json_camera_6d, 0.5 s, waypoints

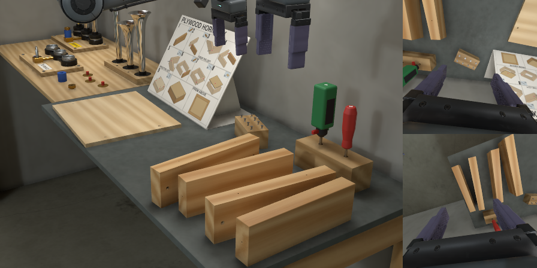R 138 -141 920, 0 92 40, -42 -36 83, 94. L 75 -230 1352, 7 89 44, -49 -36 80, 94. Base. Camera 612, 0 -92 -40
{"right": {"position": [0.138, -0.141, 0.920], "rotation": [-0.907, 0.170, -0.385, -0.421, -0.358, 0.833], "gripper": 0.094}, "left": {"position": [0.075, -0.230, 1.352], "rotation": [-0.871, 0.273, -0.408, -0.486, -0.357, 0.798], "gripper": 0.094}, "base": [0.000, 0.000, 0.000]}

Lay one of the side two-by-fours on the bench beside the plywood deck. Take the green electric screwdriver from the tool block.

{"right": {"position": [0.138, -0.142, 0.920], "rotation": [-0.907, 0.169, -0.386, -0.422, -0.358, 0.833], "gripper": 0.094}, "left": {"position": [0.075, -0.231, 1.352], "rotation": [-0.871, 0.273, -0.408, -0.486, -0.357, 0.798], "gripper": 0.094}, "base": [0.120, -0.012, -0.133]}
